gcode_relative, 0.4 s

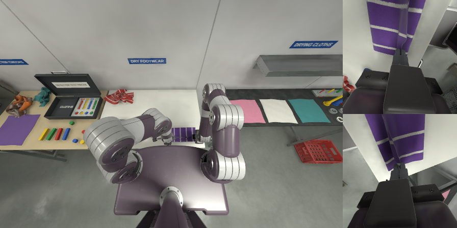R 301 -192 900, 32 0 -95, 95 0 32, 6. L 288 24 898, 26 0 -97, -97 1 -26, 2. Base. Head 0 60. Camera 9 -1 1764, 50 0 -87, 0 -100 0

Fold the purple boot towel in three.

T1 G91 G1 X-12.9 Y-0.3 Z-2.2 A0.0 B-3.9 C0.0 S50.7
T2 G91 G1 X-7.9 Y1.5 Z-2.9 A0.1 B0.1 C0.0 S45.2
